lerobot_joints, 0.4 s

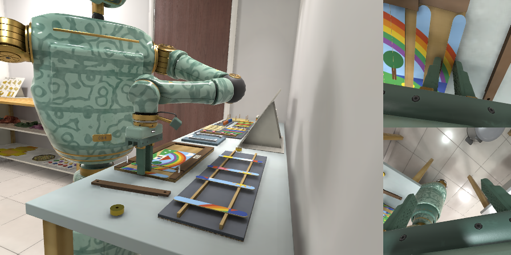R joints 124 52 -93 81 -130 138 158, 528 -355 324, 0 0 -100, 0 -100 0, 110. L joints 80 30 -94 122 101 -106 -14, 363 80 20, 1 -1 -100, 64 -77 1, 22. Torso joints 274. Base. Camera 946 -106 240, -86 48 -16, 48 87 5
{"right_j1.pos": 124.1, "right_j2.pos": 52.2, "right_j3.pos": -92.9, "right_j4.pos": 81.4, "right_j5.pos": -130.1, "right_j6.pos": 138.1, "right_j7.pos": 158.3, "right_grip.pos": 100, "left_j1.pos": 79.8, "left_j2.pos": 29.5, "left_j3.pos": -93.9, "left_j4.pos": 121.7, "left_j5.pos": 100.6, "left_j6.pos": -105.7, "left_j7.pos": -13.9, "left_grip.pos": 20, "t1.pos": 274.0, "forward.pos": 0.0, "left.pos": 0.0, "turn_left.pos": 0.0}

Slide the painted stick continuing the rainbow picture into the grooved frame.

{"right_j1.pos": 124.1, "right_j2.pos": 52.1, "right_j3.pos": -92.9, "right_j4.pos": 81.5, "right_j5.pos": -130.1, "right_j6.pos": 138.2, "right_j7.pos": 158.3, "right_grip.pos": 100, "left_j1.pos": 79.7, "left_j2.pos": 31.7, "left_j3.pos": -94.3, "left_j4.pos": 124.6, "left_j5.pos": 100.1, "left_j6.pos": -105.7, "left_j7.pos": -13.0, "left_grip.pos": 20, "t1.pos": 273.9, "forward.pos": 0.1, "left.pos": 0.0, "turn_left.pos": 0.0}
